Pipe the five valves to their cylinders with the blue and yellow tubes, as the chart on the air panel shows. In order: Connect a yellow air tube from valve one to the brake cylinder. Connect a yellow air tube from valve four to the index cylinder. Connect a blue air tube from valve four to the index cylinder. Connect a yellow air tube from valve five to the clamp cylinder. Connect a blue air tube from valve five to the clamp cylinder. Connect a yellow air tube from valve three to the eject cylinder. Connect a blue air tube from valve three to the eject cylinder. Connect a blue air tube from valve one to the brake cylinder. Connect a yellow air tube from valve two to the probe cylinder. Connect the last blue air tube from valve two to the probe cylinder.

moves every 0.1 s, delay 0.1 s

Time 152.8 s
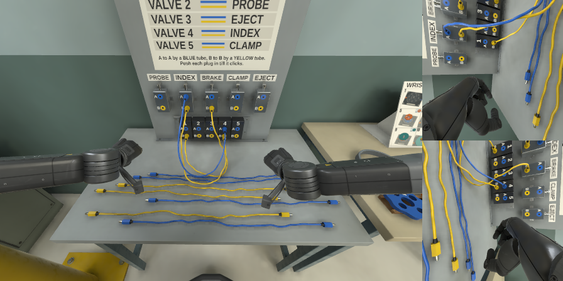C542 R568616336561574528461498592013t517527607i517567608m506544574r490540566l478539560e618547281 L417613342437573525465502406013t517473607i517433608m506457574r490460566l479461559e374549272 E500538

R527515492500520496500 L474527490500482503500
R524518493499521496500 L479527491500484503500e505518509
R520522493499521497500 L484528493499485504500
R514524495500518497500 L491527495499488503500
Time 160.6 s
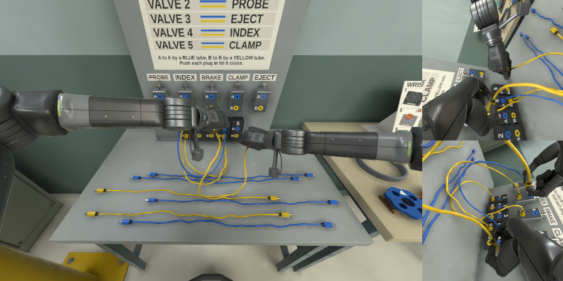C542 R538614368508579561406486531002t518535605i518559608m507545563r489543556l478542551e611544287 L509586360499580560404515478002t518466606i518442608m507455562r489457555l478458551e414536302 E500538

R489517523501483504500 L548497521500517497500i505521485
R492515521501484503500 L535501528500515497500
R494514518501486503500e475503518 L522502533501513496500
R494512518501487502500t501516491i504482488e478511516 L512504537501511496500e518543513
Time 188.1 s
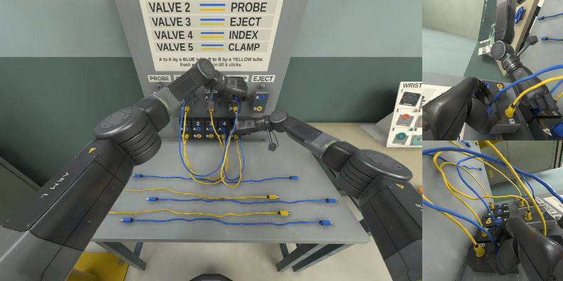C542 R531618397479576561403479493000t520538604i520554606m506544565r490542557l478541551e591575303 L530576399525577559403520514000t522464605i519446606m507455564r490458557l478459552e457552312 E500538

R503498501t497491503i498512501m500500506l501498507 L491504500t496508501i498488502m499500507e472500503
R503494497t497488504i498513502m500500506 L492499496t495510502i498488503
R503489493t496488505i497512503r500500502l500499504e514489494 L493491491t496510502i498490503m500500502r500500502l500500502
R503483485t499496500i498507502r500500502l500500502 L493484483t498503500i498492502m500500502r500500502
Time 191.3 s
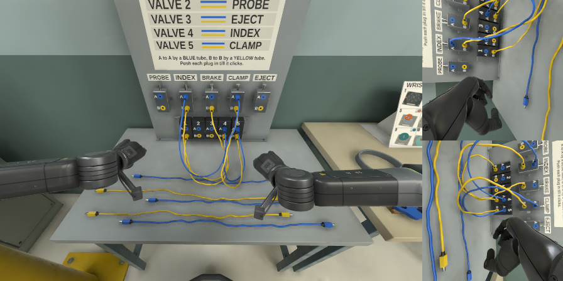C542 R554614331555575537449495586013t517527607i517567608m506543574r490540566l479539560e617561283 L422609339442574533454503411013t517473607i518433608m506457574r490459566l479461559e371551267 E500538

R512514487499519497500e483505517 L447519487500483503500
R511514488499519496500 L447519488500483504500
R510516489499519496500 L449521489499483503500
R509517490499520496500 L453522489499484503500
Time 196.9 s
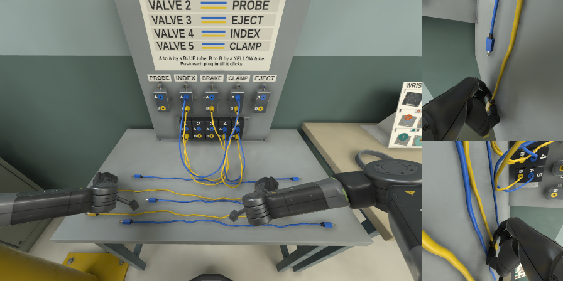C542 R562642327572569507491500600003t516533607i518559608m507544565r491540558l479540553e601575295 L390642332428570499501500400002t518465605i518440606m506456563r490458556l478459551e372563268 E500538

R501501499 L500499500
R501496499i505478486m500501498r499501499l500501498 L500492500
R501489499 L500482500t501483490i504519488m500499500r500499500
R502481500e504487501 L502470500500503500500t500485491i503517489r500499499
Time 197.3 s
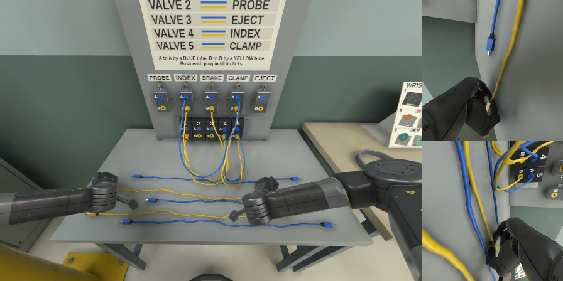C542 R562641326572569506491500600003t517533607i518559608m507544563r490541557l478541551e602574294 L390640331428570499501500400002t519465605i518441606m506455563r490458556l478459551e371562267 E500538

R501475500501498501500t503520488i504482488m500501499r500501499l500501499 L505463501500507499500t500489494i503513492m500499499l500499499
R501473501501493501500t502515491i503486491m500501498 L513457506501513498500t499494497i501509495m500499498r500499498
R501472504501488502500t501512493i502489494r500501499 L521455510500517497500t499495497i501508495m500500499r500499499
R502473508501485502500m500500499r500502499 L528455513500519496500
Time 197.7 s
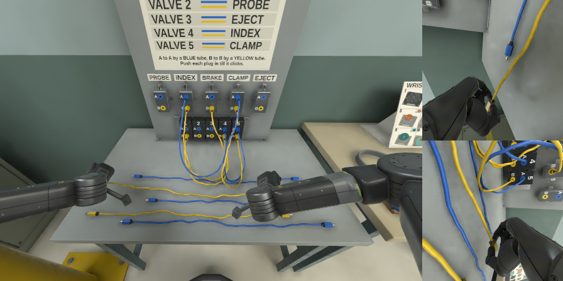C542 R562631327570570513483499599004t517533607i518559608m507545561r490542556l478542550e606567293 L394625334431572510486500401003t518466605i518441606m506454561r490457555l478458550e368557259 E500538

R502474511501484503500m500500501r500501500 L531457514500520496500t499493496i502509495m500501501e497485491
R501476513501484502500 L536462514500520496500t499491495i502511493r500500501e499486497
R501476515501484502500t502513493i503488493 L541466513500520496500t500488494i503513492
R501477515500485503500t502515491i503486491 L546474510500520496500t500486493i503515491
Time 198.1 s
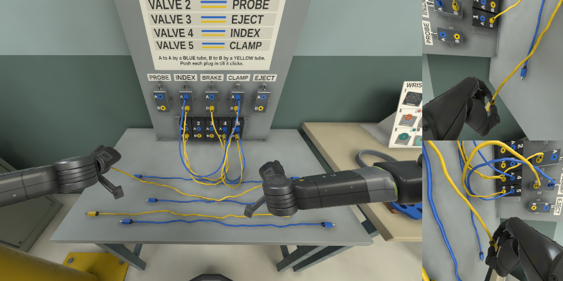C542 R562621333564572528463497593004t517533607i519558608m507545562r490543556l478542550e614559287 L408610340440575527460501408002t518466605i518441606m506455562r490457556l478458550e367552258 E500538

R501476515501484503500t502517490i502484490e520480478 L549479509500520496500t500488493i503514491
R501476515501484503500t503519488i501482488e519482477 L552486507500520496500t500492496i502510494m500499499r500500499
R501476515501484503500t504521487i503480487 L553490506500520495500t500495497i501508495m500499500
R502477516501485503500t504523485i503478485 L554493505500520495500
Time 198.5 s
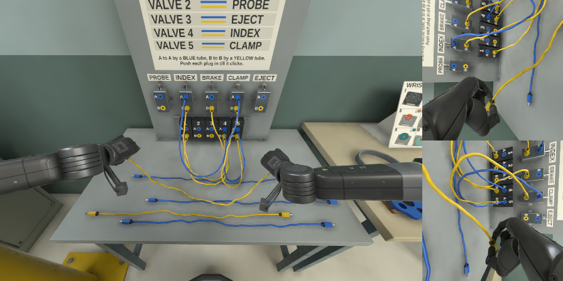C542 R561613340554574541444495583004t517533607i519558608m507545562r490543556l478542550e621553278 L428604344453578542437504422003t518466605i518441606m506454562r490457555l478458550e370549264 E500538

R502477516501485503500t504524484 L554494504500520496500t500493497i502509495m500500501
R501477517501484502500i505479485 L554493505500520496500e514491525
R501477517501484503500 L554494505500520496500t500494497e515489525
R501479518501484503500 L553493505500520495500t500493497r500500501
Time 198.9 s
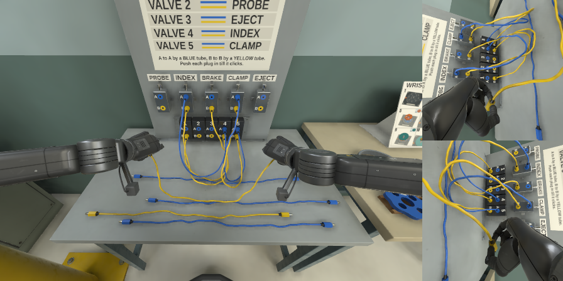C542 R561604347542575552428492569004t518533608i518558608m507545562r490543556l478542550e626549270 L449602346470580552419507442003t517466605i519441606m506454563r490457555l478458550e376546273 E500538

R502479519501485503500 L554494504500520495500t501491495i502511493
R501481520501485502500 L553494504500520495500t501488494i502513492
R501482520501484503500 L552494504500520496500t501489495i502512493r499500500
R501483521501484503500e501494496 L553493505500520496500t501488494i501513492e526488525
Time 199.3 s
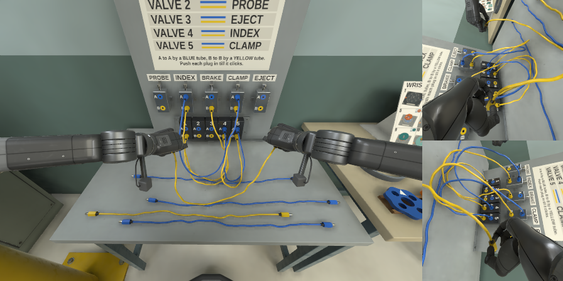C542 R561596356525575561414488550004t519533608i518558608m507545562r490543556l478542550e628546266 L474599348492582557406513469003t517466605i522441606m506454563r490457556l478458550e384544283 E500538

R501484522501485503500e496482501 L552494505500520496500t502486493i500514491e529485526
R501486521501486502500e493481506 L548497508500518495500t502484491i501516489
R501486521501486502500e493485507 L542502512500517496500t502486492i504515490
R500490519501487502500 L534509517500516496500t502483491i504517489
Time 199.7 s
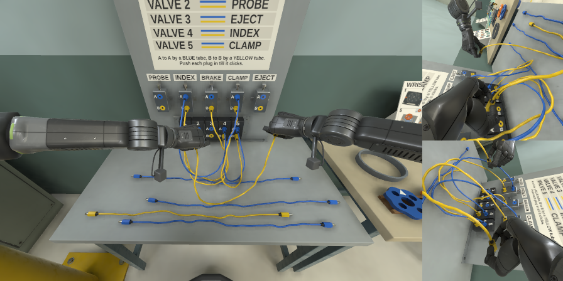C542 R561592364513575565407486535004t519533608i518558608m507545562r490543556l478542550e626541267 L491599352508582557402517490003t517466605i518441606m506454563r489457556l478458550e395538293 E500538

R500490520501488502500 L526516522500514497500t502482490i504518488
R498492519501488502500 L518520527500511497500e560463519
R496493521501487502500t501522485i505481487 L510525534501507498500t502481490i504519488e560476519
R495495523501485502500t501524483i505479485 L505531539t501485493i503516491e546505520
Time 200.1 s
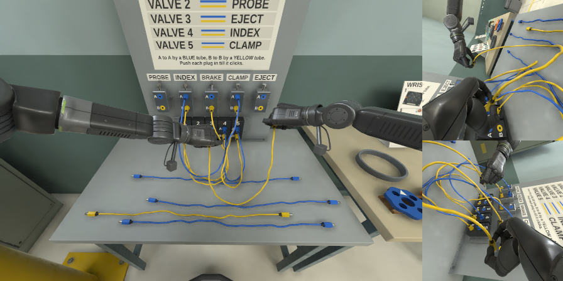C542 R560588373498575567403482517004t519533608i518558608m507545562r490543556l478542550e623545272 L500608364520581555402520506003t518465605i519441607m506454563r489457556l478458550e416526300 E500538

R493497525501484502500 L502536541t500489495i502513493m500500499r500499499e532529521
R490499526502484503500 L502536541
R490502524502488502500 L501532537t501487494i500514491e524541517
R492502523501493501500 L502528533t504485492i496514490e520541513
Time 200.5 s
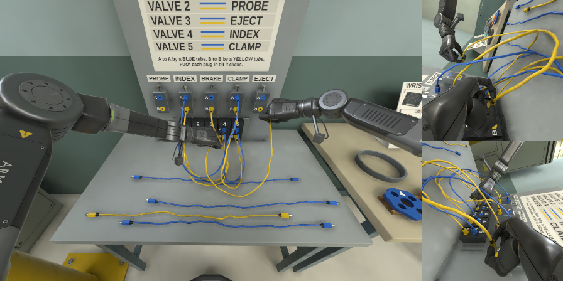C542 R557589382484573566402479500004t519533608i518558608m507545562r490543556l478542550e617554281 L501621378520581555402520506002t515465605i525443607m506454562r490456555l478458550e429538307 E500538

R495500522t501523484i504480486 L501522530t505484491i497514492e518537509
R496498520501499500500t500518488i503484490r500501499 L500515526t504483491i501516490m500500501e520530507
R498500515t499514491i502488493m500500499 L499510521i503516490e516525504
R498500511t500512493i501489494 L499507516t502486493i502514492e512522503
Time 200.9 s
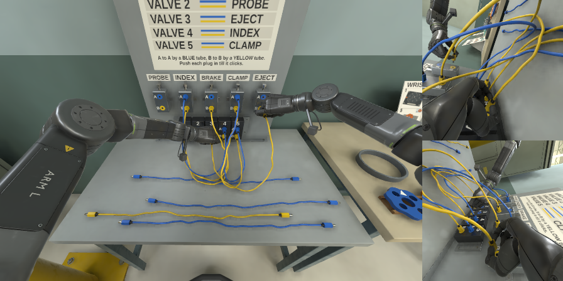C542 R556590390482573566402479497004t517533607i519558608m507545562r490544555l478542550e611556288 L502628389520581555402520506002t517465606i519442608m506454562r490456555l478458550e436550310 E500538

R499498507 L499502509t502490495i501511494
R499498502m500500501r499500500
hold
Lt502489495r500501500
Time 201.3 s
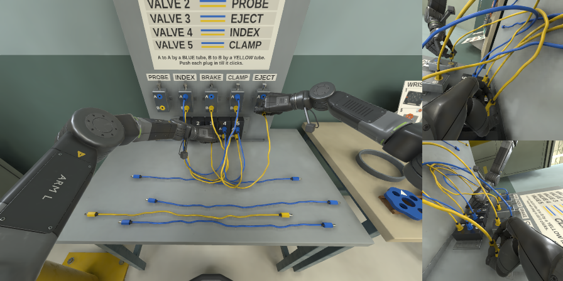C542 R555589392482573566402479497004t517533607i518558609m507545562r490544555l478542550e609556290 L502629391520581555402520506003t517466606i518442608m506454563r490456555l478458550e437553310 E500538

hold
hold
hold
R497498499 L498500499
L497500499
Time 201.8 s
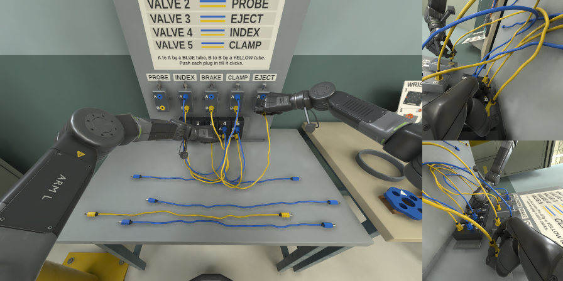C542 R555589392482573566402479497004t517533607i518558609m507546562r489544555l478542550e609556290 L502629391520581555402520506003t517466606i518442608m506454563r490457556l478458550e437553310 E500538

hold
hold
hold
R499499503499502500500 L500498501499503500500
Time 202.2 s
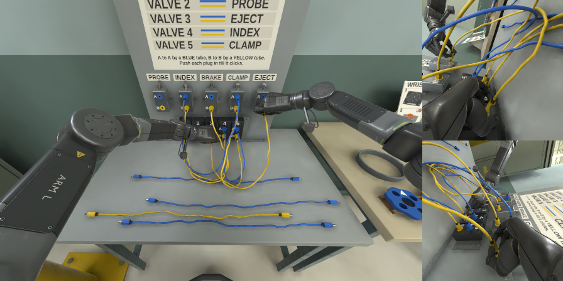C542 R555589392482573566402479497004t517533607i518558609m507546562r489544555l478542550e609556290 L501629391520581555402520506003t517466606i518442608m506454563r490457556l478458550e437553310 E500538

R498499506498504500500 L499497503499505500500
R498499507498504500500 L499498504499504500500
R498499505 L498498504e505510501
R498498503 L499499503e503510500
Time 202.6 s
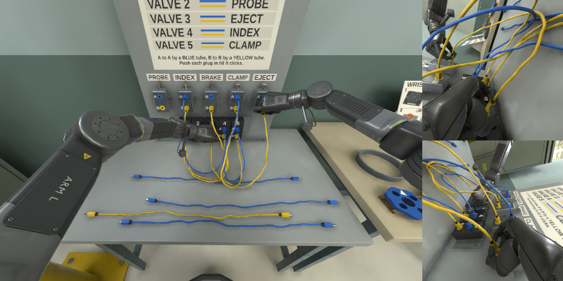C542 R555589395485574565402479501004t517533607i518558609m507546562r489544555l478542550e607556291 L501629393522582553403520510003t517466606i518442608m506454563r490457556l478458550e440556311 E500538

R499498502 L499498503e502509500
R500498503 L499498503500501500500e504509500
R500499505501499500500 L499498504e506511501
R500499506501498500500t502513493i503488493r500500501 L497498506501502500500
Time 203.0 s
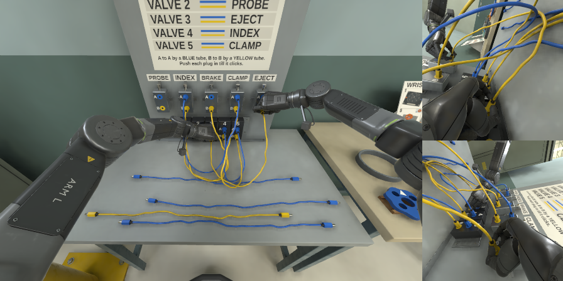C542 R555589396485574565402479501004t517533607i518558609m507546562r489544555l478542550e605556293 L502629394523582553403520511003t517466606i518442608m506454563r490457556l478458550e440559311 E500538

R500499507t502516491i503486491 L497497508t500487494
R499500506500499500500t501518490i502484490 Lt501485492i503513492
R498500503t501520489i500483489 Lt501483491i503515491
Rt502522487i502481487 Lt501481489i504517489
